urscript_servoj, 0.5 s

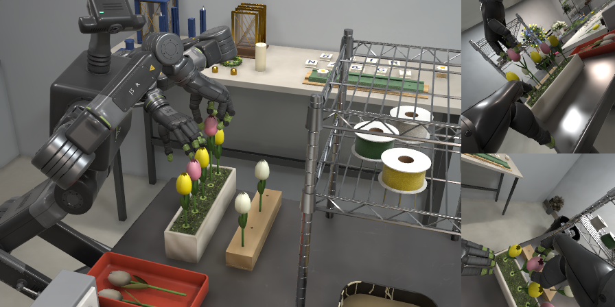R joints -30 110 85 111 107 -89 26, 407 -292 239, 0 1 -100, 94 34 0, 24, tips 15 26 124, 24 65 126, 6 65 125, -10 43 56, -22 42 51. L joints 118 -4 -88 127 41 -82 98, 315 -197 93, 33 -31 -89, -65 61 -45, 96, tips 15 12 123, 21 -106 124, 4 -107 125, -13 -107 122, -28 -104 102. Torso joints 181. Camera 577 -1494 840, -9 87 -49, 99 10 0
servoj([-0.5243, 1.9251, 1.4902, 1.9337, 1.8745, -1.5570, 0.4532]) # right
rq_move(190) # right
set_thumb([0.015, 0.026, 0.124]) # right
set_index([0.024, 0.065, 0.126]) # right
set_middle([0.006, 0.065, 0.125]) # right
set_ring([-0.010, 0.043, 0.056]) # right
set_little([-0.022, 0.042, 0.051]) # right
servoj([2.0592, -0.0617, -1.5317, 2.2139, 0.7109, -1.4385, 1.7028]) # left
rq_move(0) # left
set_thumb([0.015, 0.012, 0.123]) # left
set_index([0.021, -0.106, 0.124]) # left
set_middle([0.004, -0.107, 0.125]) # left
set_ring([-0.013, -0.107, 0.122]) # left
set_little([-0.028, -0.104, 0.102]) # left
set_torso([0.181])

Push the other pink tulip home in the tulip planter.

servoj([-0.5752, 1.9148, 1.5380, 1.9499, 1.8612, -1.5635, 0.4621]) # right
rq_move(230) # right
set_thumb([0.018, 0.049, 0.117]) # right
set_index([0.022, 0.051, 0.122]) # right
set_middle([0.005, 0.057, 0.121]) # right
set_little([-0.021, 0.041, 0.051]) # right
servoj([2.0573, -0.0620, -1.5344, 2.2138, 0.7084, -1.4380, 1.7040]) # left
set_index([0.021, -0.107, 0.124]) # left
set_middle([0.004, -0.106, 0.125]) # left
